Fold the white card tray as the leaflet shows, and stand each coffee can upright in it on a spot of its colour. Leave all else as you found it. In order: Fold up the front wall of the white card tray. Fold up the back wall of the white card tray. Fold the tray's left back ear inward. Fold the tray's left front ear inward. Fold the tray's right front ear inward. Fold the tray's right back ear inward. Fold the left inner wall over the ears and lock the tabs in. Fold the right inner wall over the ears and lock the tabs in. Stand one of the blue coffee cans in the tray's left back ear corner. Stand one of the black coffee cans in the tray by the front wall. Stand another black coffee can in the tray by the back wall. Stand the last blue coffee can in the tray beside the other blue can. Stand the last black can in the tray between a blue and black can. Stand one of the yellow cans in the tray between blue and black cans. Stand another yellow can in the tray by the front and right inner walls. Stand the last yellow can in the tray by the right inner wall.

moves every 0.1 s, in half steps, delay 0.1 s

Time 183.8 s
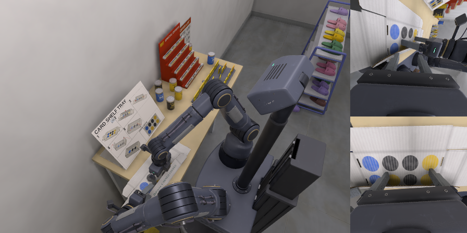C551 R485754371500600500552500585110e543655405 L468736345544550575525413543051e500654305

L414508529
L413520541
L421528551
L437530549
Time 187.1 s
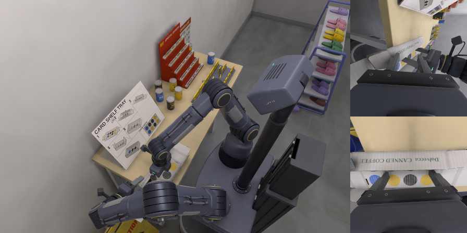C551 R485754370500600500550500587110e543655405 L463740355549550571530413540050e491658309

L485460477488500504460
L474466482485500507460
L461486492481500512460
L453504501477500515500
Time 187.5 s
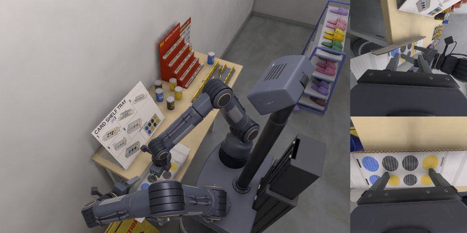C551 R485754370500600500549500587110e543655405 L457734351546560565535420549040e495656309

L448512505476500518460
L445512504476500518500
L448512505475500517500e488502527
L455510504478500517500
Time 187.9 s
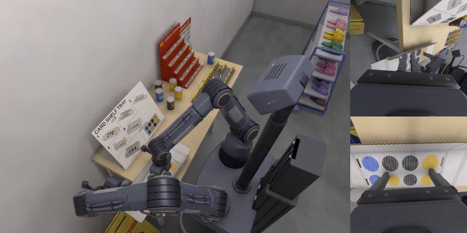C551 R485754370500600500549500587110e543655405 L444737352536578551545438564000e492656313

L475506504487500510500
L493502500
hold
hold
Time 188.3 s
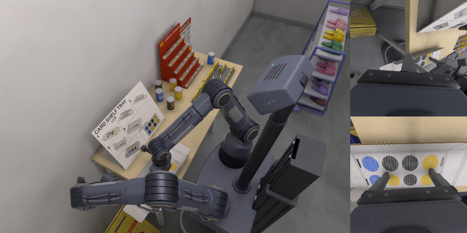C551 R485754370500600500549500587110e543655405 L441738352534581548547441566000e491657315

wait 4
L502498503
hold
hold
L503498500
hold
L503498500498498501500
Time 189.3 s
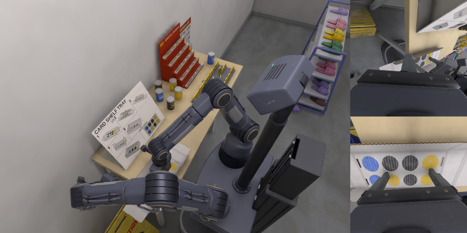C551 R485754370500600500549500587110e543655405 L442738352534581548547441566000e492656315

L506502495497496502500
L507506490495494504500
L507520492495496504500
L503534498
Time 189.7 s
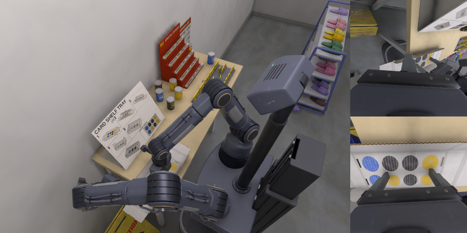C551 R485754370500600500549500587110e543655405 L442740351531583547546444569000e493655314

L506540498
L511536494
L523522485
L537510476
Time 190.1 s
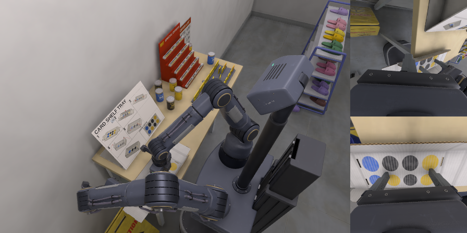C551 R485754370500600500549500587110e543655405 L444747349531583547546444569000e492656314

L550502477
L559500485
L559502505
L557504522
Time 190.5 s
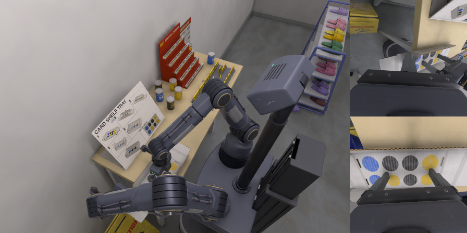C551 R485754370500600500549500587110e543655405 L455748345530583547546444569000e500652310

L546508537
L534512544
L514512542
L498510534
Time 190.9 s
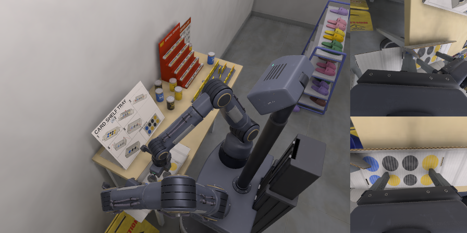C551 R485754370500600500549500587110e543655405 L463750354531583547546444569000e503651310

L495504519
hold
L500498500500498500500
L502496499
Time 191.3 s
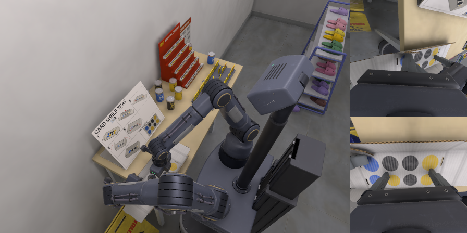C551 R485754370500600500549500587110e543655405 L462751356531583547546444569000e501652311

L506476485
L511452471
L511438469
L512436470
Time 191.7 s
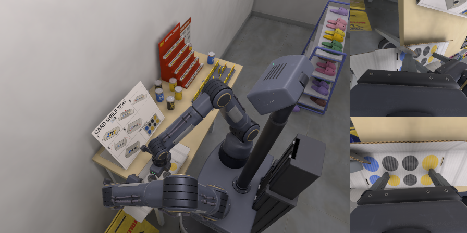C551 R485754370500600500549500587110e543655405 L464744352531583547545444569000e509650308

L529458452
L552484430
L562498417
L562502420
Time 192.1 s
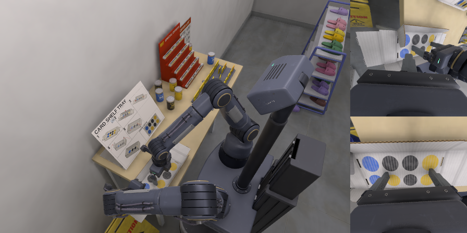C551 R485754370500600500549500587110e543655405 L473737338530583547545444569000e522648302

L558506425
L548514438
L531530461
L510544487
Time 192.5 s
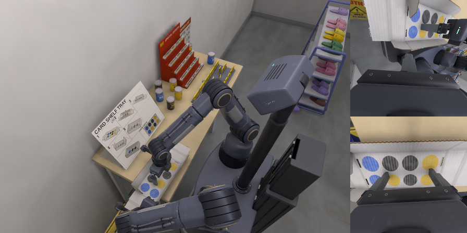C551 R485754370500600500549500587110e543655405 L483739325530583547545444569000e529647300

L491542505
L477530515
L462516529
L453504544
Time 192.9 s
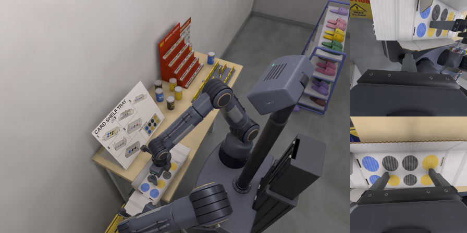C551 R485754370500600500549500587110e543655405 L478748327531583547545444569000e520648303

L467500556
L486504564
L510510563
L527514555
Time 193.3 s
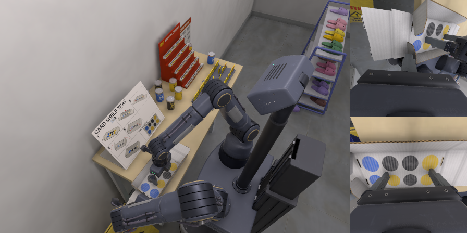C551 R485754370500600500549500587110e543655405 L475749339531583547545444569000e515648304

L536514538
L536510518
L524504505
hold
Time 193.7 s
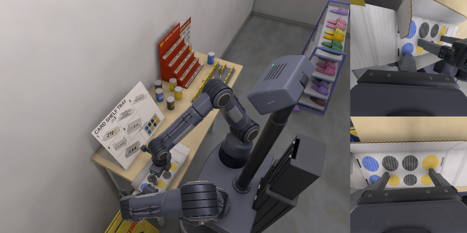C551 R485754370500600500549500587110e543655405 L481751344530583547545444569000e518648304

hold
hold
L489482499
R505516506 L474462500
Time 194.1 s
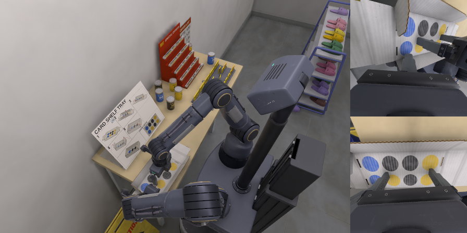C551 R485754370500600500549500587110e543655405 L480749344531583547545444569000e518648303

R505490506 L473444498
R505458506502502499460 L484436499498500501500
R508432507500504503500 L498450514495500504500
R515428513497504502460 L505474529494500505500
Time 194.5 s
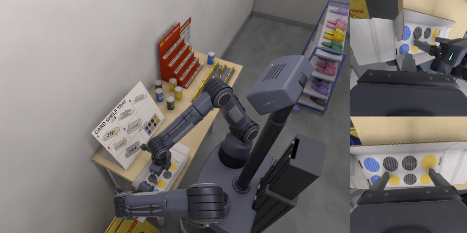C551 R485748371500600501550499587110e547653407 L476739344530584546546445570000e524648301

R527448522495490504500 L506492538494500505500
R537468525494474505460 L506500541494500505500
R543480523493466508460 L508502540492500506500
R543486520493464508460 L509502538492500506500
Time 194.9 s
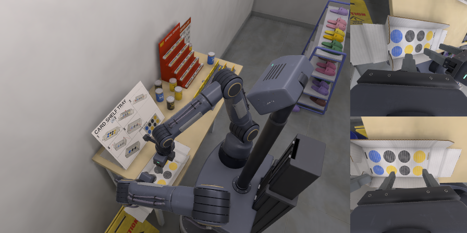C551 R492738376497600496540504591070e556648416 L477737352527587541547450573000e524648301

R543492517493464508460 L511508537492500506500
R547496515495466509460 L511516534492500506500
R550500512495466509460 L511524527492500506500
R552502508496464508464 L510530523492500506500
